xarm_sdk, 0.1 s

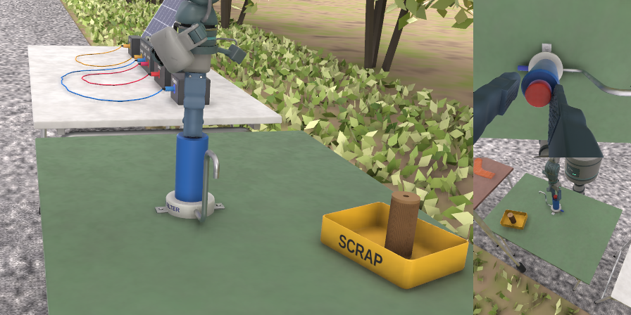R 546 108 957, -1 0 -100, -6 -100 0, 44. Camera 477 -971 1250, 13 94 -30, 99 -12 6
arm.set_servo_cartesian([545.9, 107.8, 957.2, -179.9, 0.6, -3.4])
arm.set_gripper_position(414)

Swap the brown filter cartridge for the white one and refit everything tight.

arm.set_servo_cartesian([547.6, 109.4, 956.7, -179.9, 0.5, 0.3])
arm.set_gripper_position(196)
